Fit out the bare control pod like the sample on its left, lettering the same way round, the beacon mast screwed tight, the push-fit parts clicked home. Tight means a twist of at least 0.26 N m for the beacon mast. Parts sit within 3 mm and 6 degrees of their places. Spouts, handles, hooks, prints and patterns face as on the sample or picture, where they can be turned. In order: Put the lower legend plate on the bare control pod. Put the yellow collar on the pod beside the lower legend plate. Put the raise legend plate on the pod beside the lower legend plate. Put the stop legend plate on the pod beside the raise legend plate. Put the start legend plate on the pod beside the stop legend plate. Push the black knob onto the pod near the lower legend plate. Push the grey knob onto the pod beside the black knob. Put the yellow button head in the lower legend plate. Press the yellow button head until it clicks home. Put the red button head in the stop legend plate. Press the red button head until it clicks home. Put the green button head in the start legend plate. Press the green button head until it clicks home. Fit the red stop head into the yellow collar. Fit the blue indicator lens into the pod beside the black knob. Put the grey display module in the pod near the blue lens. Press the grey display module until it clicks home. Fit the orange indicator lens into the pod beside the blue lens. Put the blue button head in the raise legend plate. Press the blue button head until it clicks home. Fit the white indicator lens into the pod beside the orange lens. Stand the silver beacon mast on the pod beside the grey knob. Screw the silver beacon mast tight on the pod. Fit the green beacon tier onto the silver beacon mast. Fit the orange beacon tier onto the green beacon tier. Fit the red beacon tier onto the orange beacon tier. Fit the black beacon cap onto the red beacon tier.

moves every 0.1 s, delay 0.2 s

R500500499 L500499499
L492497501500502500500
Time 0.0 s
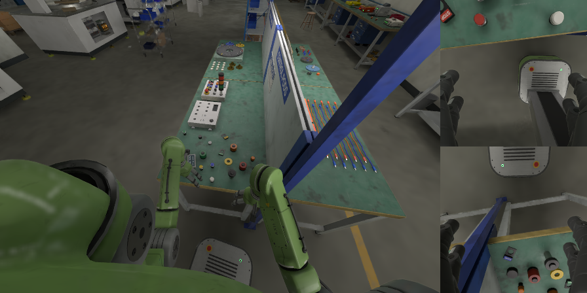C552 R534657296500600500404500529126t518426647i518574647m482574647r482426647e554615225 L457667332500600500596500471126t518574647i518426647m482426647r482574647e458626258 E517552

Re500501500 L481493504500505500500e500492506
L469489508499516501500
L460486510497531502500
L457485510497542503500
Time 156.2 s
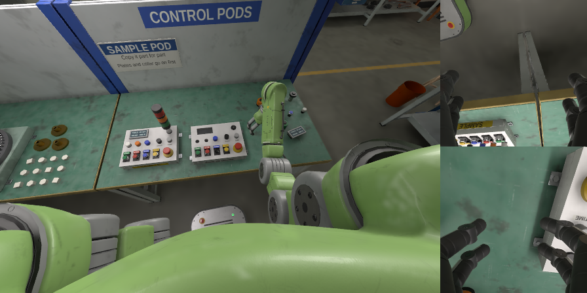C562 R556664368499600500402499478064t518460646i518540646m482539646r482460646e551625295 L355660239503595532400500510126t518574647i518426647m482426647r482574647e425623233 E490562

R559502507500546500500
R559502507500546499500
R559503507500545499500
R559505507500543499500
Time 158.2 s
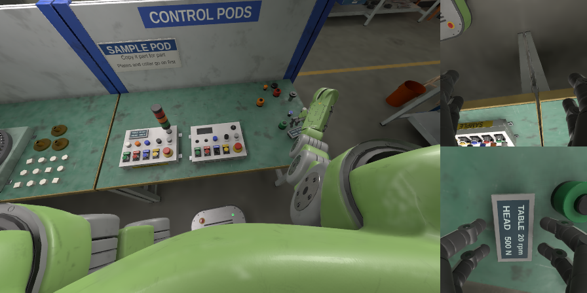C562 R617681377500600500458500591064t518460646i518540646m482539646r482460646e579615310 L355660238503595532400500510126t518574647i518426647m482426647r482574647e425623233 E490562

hold
R500499499
Rt500503500i500497500m500497500r500503500
Rt500508500i500492500m500492500r500508500
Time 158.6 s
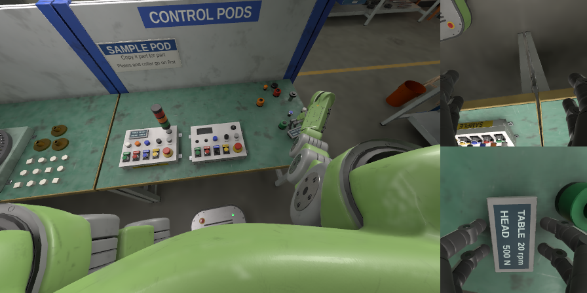C562 R617684377500600499458500591064t518460646i518540646m482539646r482460646e579615310 L355660238503595532400500510126t518574647i518426647m482426647r482574647e424623233 E490562

Rt500512500i500488500m500488500r500512500
Rt500512500i500488500m500489500r500512500
Rt500507499i500488498m500488498r500512498
Rt500520493i500469489m500468488r500530489
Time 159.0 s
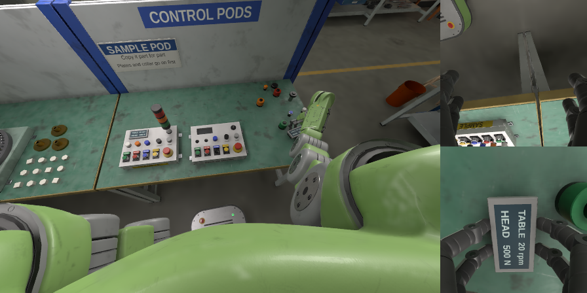C562 R617684377500600500458500591050t518467647i518533647m482533647r482467647e579615310 L355660238503595532400500510126t518574647i518426647m482426647r482574647e424623233 E490562

Rt500532486i500453477m500452476r500546478
Rt500533486i500453476m500452476r500547477
R500497499i500453477
R497486499
R492474501
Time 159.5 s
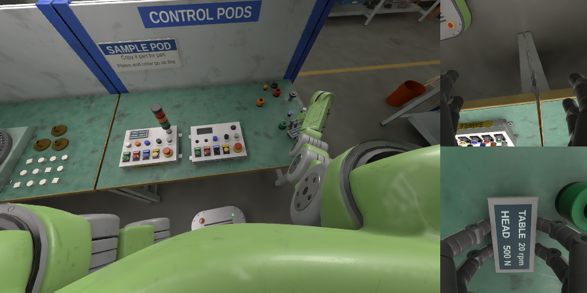C562 R617684377500600499458500591046t518469646i518532646m482531646r482469646e579615310 L355660238503595532400500510126t518574647i518426647m482426647r482574647e424623233 E490562

R476465504
R459462506
R444469508500502500500
R437480509500504500500
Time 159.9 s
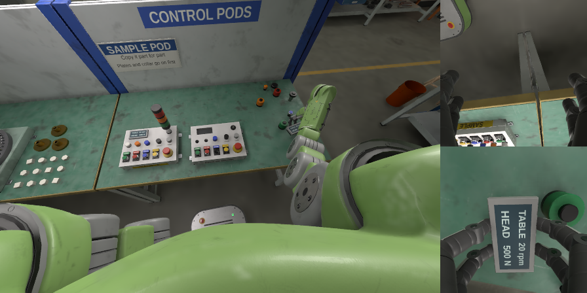C562 R610674378500600500458500591046t518469646i518532646m482531646r482469646e576616310 L354659238503595532400500510126t518574647i518426647m482426647r482574647e424623233 E490562

R434490510499504500500
R433494510499504501500
R433497508500505501500
R433499506500505501500
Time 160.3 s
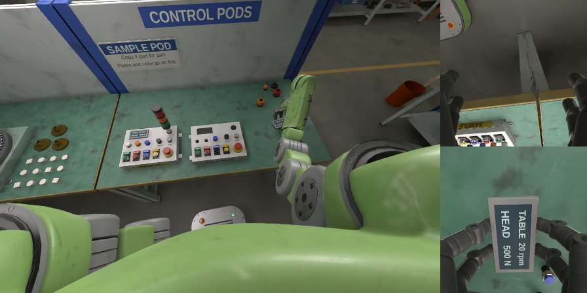C562 R585666382501600500463501593046t518469646i518532646m482531646r482469646e565620309 L355660238503595532400500510126t518574647i518426647m482426647r482574647e425623233 E490562

R434499504500505501500
R434499502500505501500
R434498500500505500500
R434498498500505500500
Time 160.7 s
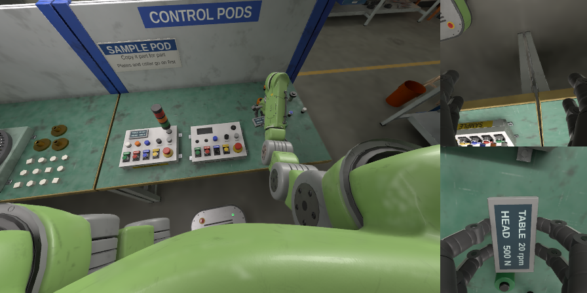C562 R557666384500600499470501595046t518469646i518532646m482531646r482469646e553621310 L355660238503595532400500510126t518574647i518426647m482426647r482574647e425623233 E490562

R434499495500504501500
R434499492500504501500
R435498490500505501500
R435498489501505501500
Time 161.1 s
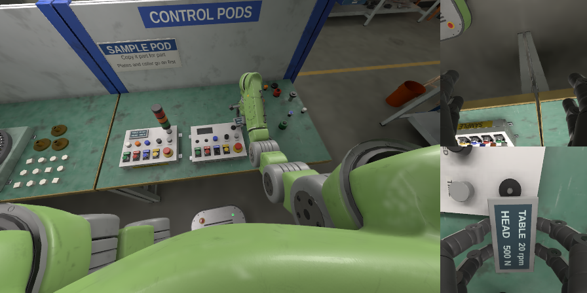C562 R530666383501600499476501597046t518469646i518532646m482531646r482469646e542622309 L355660238503595532400500510126t518574647i518426647m482426647r482574647e425623233 E490562

R436499487501505501500
R436499486500504501500
R438500487500503501500
R441502488500503501500
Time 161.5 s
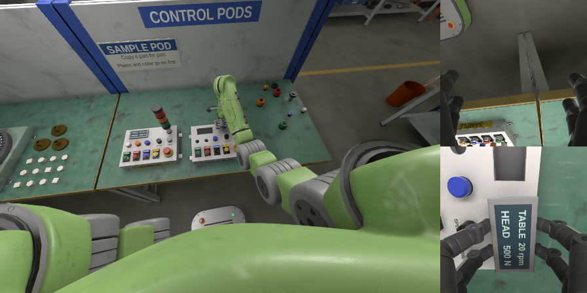C562 R502666378501600500483500599046t518469646i518532646m482531646r482469646e530621308 L355660238503595532400500510126t518574647i518426647m482426647r482574647e425623233 E490562

R454505490
R469505493
R486504496
hold
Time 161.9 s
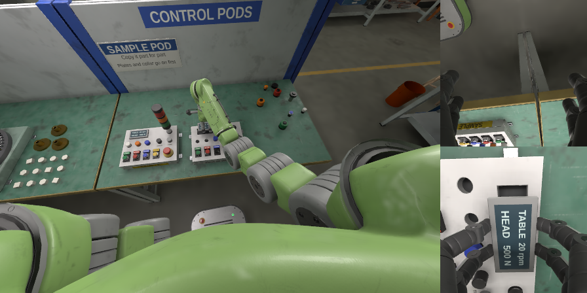C562 R480668374500600499487501599046t518469646i518532646m482531646r482469646e519617308 L355660238503595532400500510126t518574647i518426647m482426647r482574647e426623233 E490562

hold
hold
hold
hold
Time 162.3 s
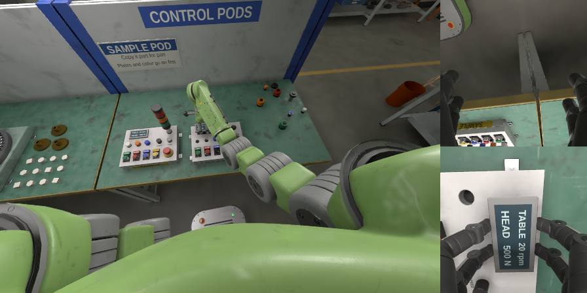C562 R478669373500600500487500599046t518469646i518532646m482531646r482469646e517617308 L355660238503595532400500510126t518574647i518426647m482426647r482574647e425623233 E490562

hold
R502498499
hold
hold
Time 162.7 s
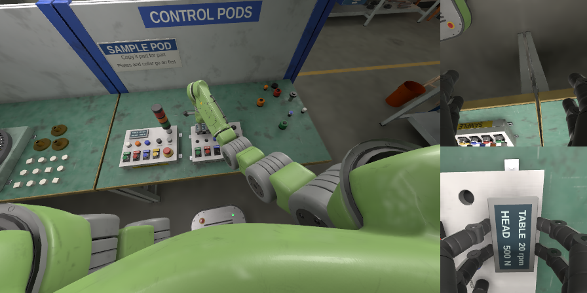C562 R478669373500600500486500599046t518469646i518532646m482531646r482469646e517617308 L355660238503595532400500510126t518574647i518426647m482426647r482574647e425623233 E490562

hold
R501504500
R500508500500500499500
R501509499
R501506499
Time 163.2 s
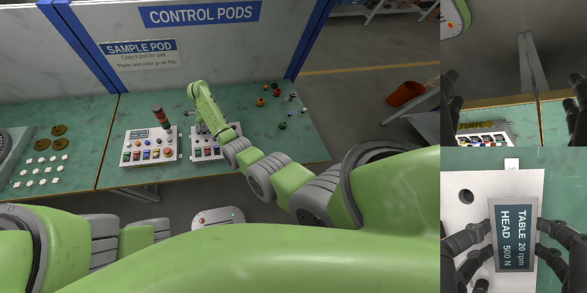C562 R478670374500600500487500599046t518469646i518532646m482531646r482469646e517617308 L355660238503595532400500510126t518574647i518426647m482426647r482574647e425623233 E490562

R501505499
R501504499
R502504499
R502504499
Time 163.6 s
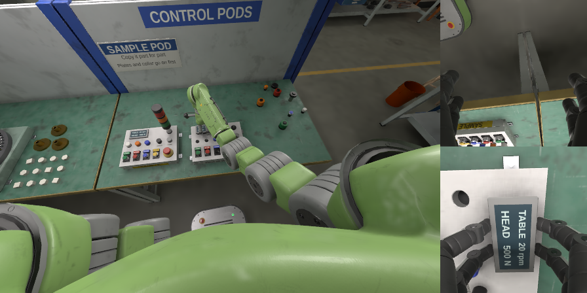C562 R478673374501600499487501599046t518469646i518532646m482531646r482469646e517617308 L355660238503595532400500510126t518574647i518426647m482426647r482574647e425623233 E490562

R501502499
hold
hold
hold
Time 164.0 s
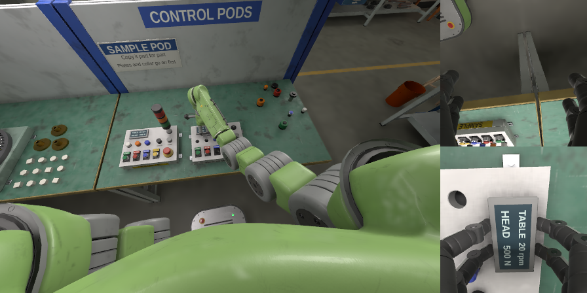C562 R478675374501600499487501599046t518469646i518532646m482531646r482469646e517617308 L355660238503595532400500510126t518574647i518426647m482426647r482574647e425623233 E490562

Rt500517495i500474492m500474492r500526492
Rt500499500i500499500m500499500r500501500
R501498499500500499500i500501500m500501500r500499500
R501499499t500499500i500501500m500501500r500499500
Rt500499500i500501500m500501500r500499500
R501497500t500498500i500502500m500502500r500498500
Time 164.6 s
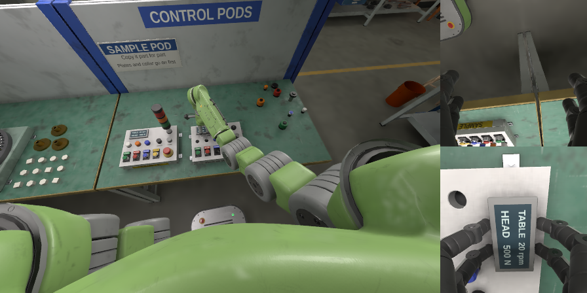C562 R478675373502600499487501599051t518467646i518534646m482534647r482466646e517617308 L355660238503595532400500510126t518574647i518426647m482426647r482574647e425623233 E490562

R501493499t500497500i500504500m500503500r500497500
R501489499i500503500
R502488499500500501500m500502500
R503490499
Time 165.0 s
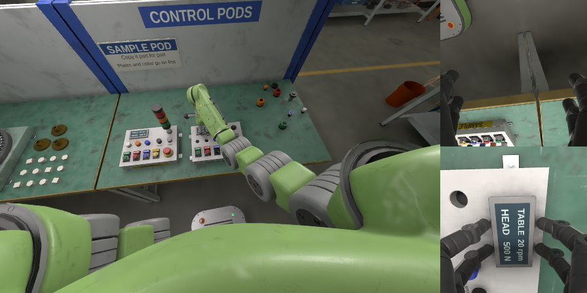C562 R478673374501600500486501599056t518464646i518536646m482536647r482464646e517617308 L355660238503595532400500510126t518574647i518426647m482426647r482574647e425623233 E490562

R503493499r500499500
hold
hold
Rt500499500
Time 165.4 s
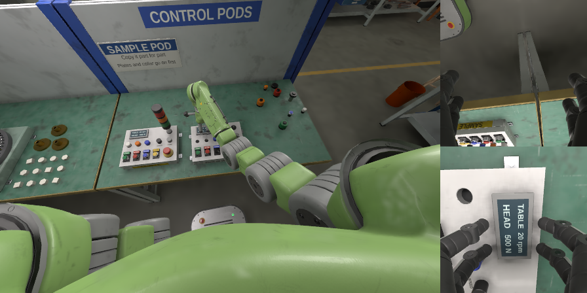C562 R478670374501600500486500599058t518463646i518537646m482537646r482463646e517617308 L355660238503595532400500510126t518574647i518426647m482426647r482574647e425623233 E490562

Rt500502500i500497500m500497500r500503500
R500501499501500501500t500508500i500492500m500492500r500508500
R500502499501499501500t500511500i500488500m500488500r500512500
R501502499t500511500i500488500m500488500r500512500
Rt500505500i500496500m500496500r500504500
Rt500509498i500487497m500487497r500513497
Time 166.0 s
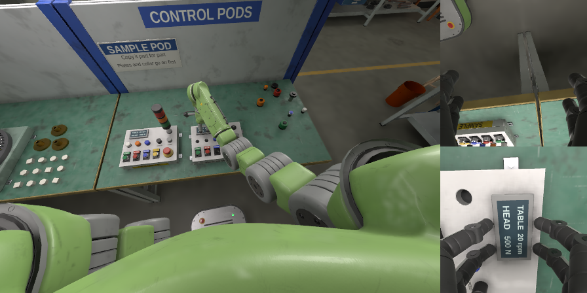C562 R478671374500600500486500599045t518470646i518531646m482530647r482469647e518617308 L355660238503595532400500510126t518574647i518426647m482426647r482574647e425623233 E490562

Rt500501500i500498500m500498500r500502500
Rt500503501i500497501m500497501r500503501
Rt500509498i500487496m500487496r500513496
Rt500500501i500499500m500499500r500501500
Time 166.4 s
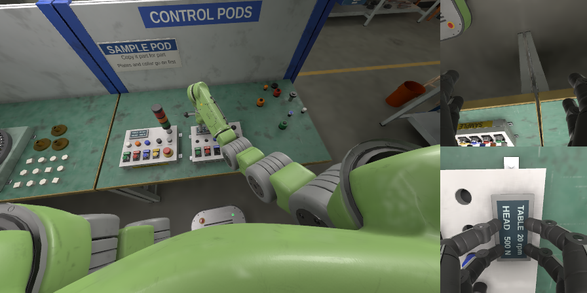C562 R478671374500600500486500599024t518479645i518520645m482519645r482481645e518617308 L355660238503595532400500510126t518574647i518426647m482426647r482574647e425623233 E490562

Rt500499501i500502501
R502505499
R502511499r500497501
R502514499499500500500
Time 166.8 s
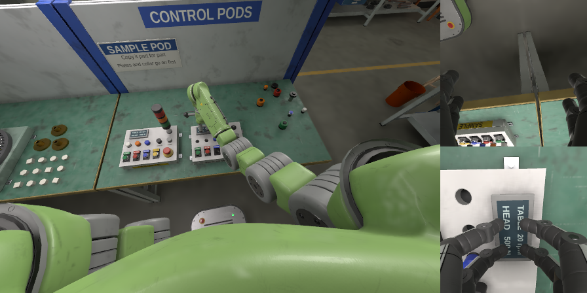C562 R478671374500600500486500599020t518481646i518517645m482517645r482483645e518617308 L355660238503595532400500510126t518574647i518426647m482426647r482574647e425623233 E490562

R503517498
R503521497499500499500i500502501r500499501
R503523497i500502501m500502501
R503523497498500498500i500500501m500501501r500499501
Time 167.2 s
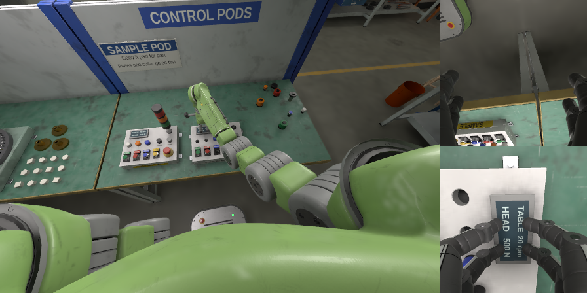C562 R478673375499600500486500599023t518480646i518519646m482519646r482480646e517617310 L355660239503594533400500510126t518574647i518426647m482426647r482574647e425623234 E490562

Rt500504499i500495499m500496499r500505499
Rt500507498i500489497m500490497r500510497
Rt500511497i500484495m500485495r500516495
R504520497t501512497i500485495m500486495r500514495
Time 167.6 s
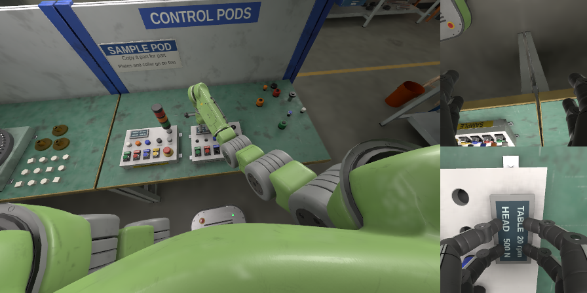C562 R477673376500600500486500599023t518480646i518519646m482519645r482480645e516616311 L355660239503594533400500510126t518574647i518426647m482426647r482574647e424623235 E490562

R502509500501501499500t501506500i500496499m500496499r500503499
R502497503503501499500t501496503i500512504m500511504r500489504
R510488506t500490504i500521506m500518505r500482505
R522483507t500489503i500518504m500517504r500484504
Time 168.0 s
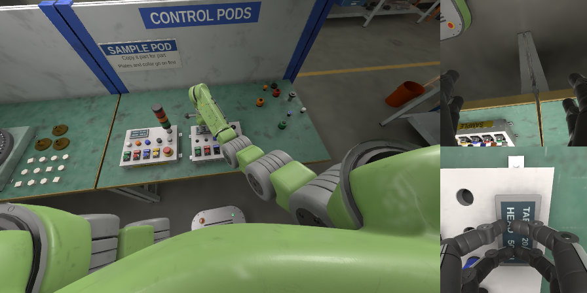C562 R478674375499600498485502599002t518485643i518504641m482507641r482493642e517617311 L355660239503594533400500510126t518574647i518426647m482426647r482574647e424623235 E490562

R542482508501499498500
R558486509501497497500t500498500
R566492512501496496500
R568497515501495495500
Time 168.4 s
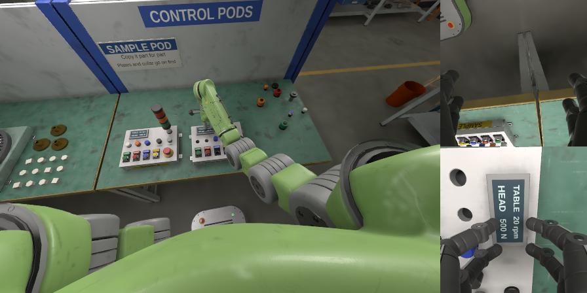C562 R487668376500600500485500599033t518475647i518524646m482524646r482476646e522619307 L355660238503595532400500510126t518574647i518426647m482426647r482574647e426623232 E490562

R568500516501495494500
R568501516501495494500
R568501515501494494500
R568501514501494494500
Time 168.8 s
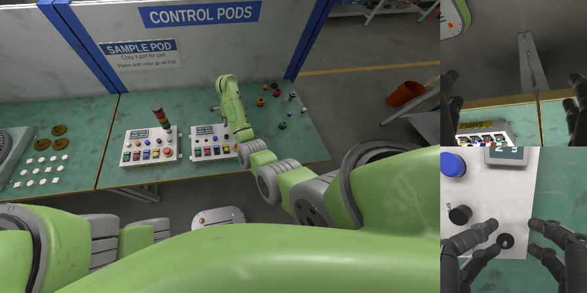C562 R514666383506600502478499598034t518475647i518525647m482526647r482475647e532621309 L355660239503595532400500510126t518574647i518426647m482426647r482574647e425623233 E490562

R568501514502494494500
R568501514502495495500
R568501514502495495500
R568502515502495494500
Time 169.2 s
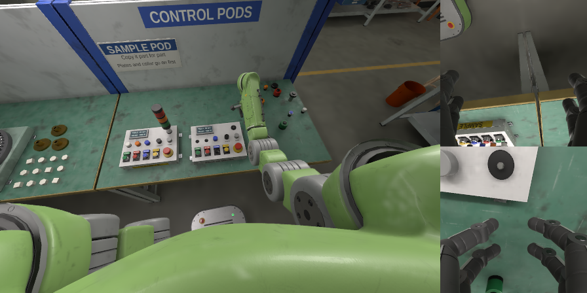C562 R542667389513599505470500595034t518475647i518525647m482526647r482475647e542621311 L355660238503595532400500510126t518574647i518426647m482426647r482574647e425623233 E490562

R566502515502495495500
R562501514502495496500
R550500510502497497500
R536500507
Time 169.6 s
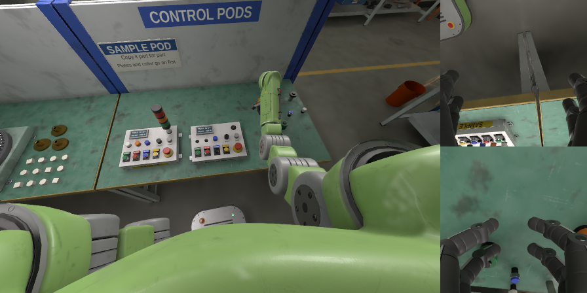C562 R570668396520598508463500593034t518475647i518525647m482526647r482475647e552618315 L355660238503595532400500510126t518574647i518426647m482426647r482574647e425623233 E490562

R519500503
hold
hold
hold
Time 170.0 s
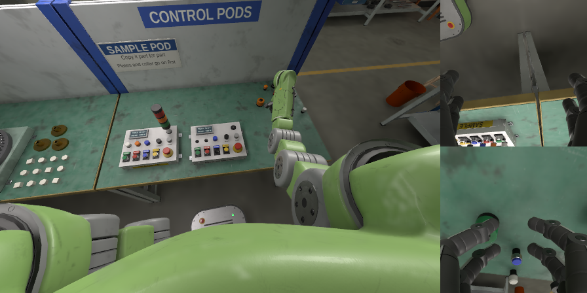C562 R586668399521597510461500592034t518475647i518525647m482526647r482475647e559614318 L355660238503595532400500510126t518574647i518426647m482426647r482574647e424623233 E490562

hold
hold
R500500499
R499500499
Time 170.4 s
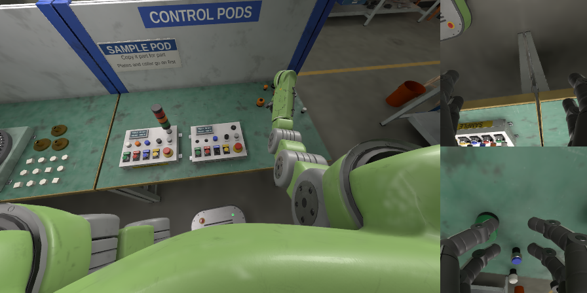C562 R586668399522597510461499592034t518475647i518525647m482526647r482475647e559614318 L355660238503595532400500510126t518574647i518426647m482426647r482574647e425623233 E490562

hold
hold
hold
B502498501
B506491505
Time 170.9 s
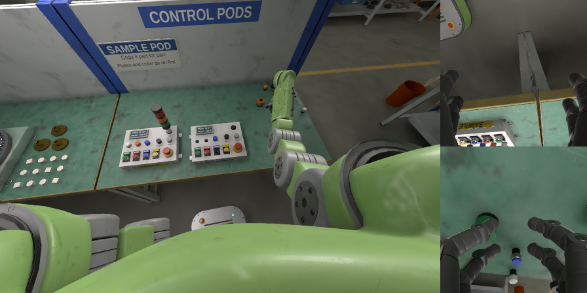C562 R586668399522597510461499592034t518475647i518525647m482526647r482475647e559614317 L355660238503595532400500510126t518574647i518426647m482426647r482574647e425623233 E490562

B513481512
B520471518
B527463523
B532456526
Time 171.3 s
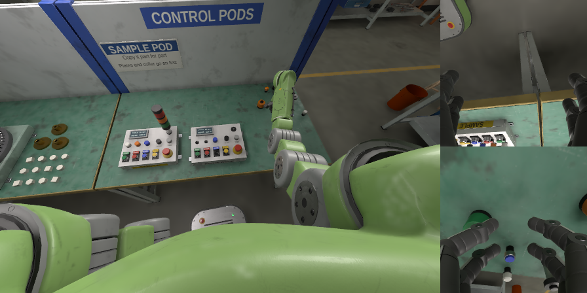C562 R587667400522597510461499592034t518475647i518525647m482526647r482475647e560614318 L356660239504594533400500510126t518574647i518426647m482426647r482574647e425623234 E490562

B536450530
B538447533
B540445535
B540445534
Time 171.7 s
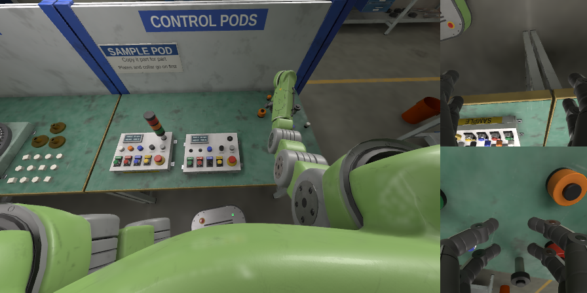C562 R586668400522597510461499592034t518475647i518525647m482526647r482475647e557614315 L355660239503595532400500510126t518574647i518426647m482426647r482574647e422623231 E490562

B539447533
B536451530
B532456527
B526463523
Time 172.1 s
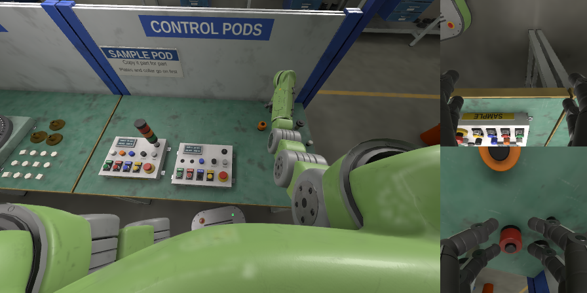C562 R585668399522597510461499592034t518475647i518525647m482526647r482475647e557614314 L354659238503595532400500510126t518574647i518426647m482426647r482574647e422623231 E490562

B520471518
B513481512
B506491505
hold
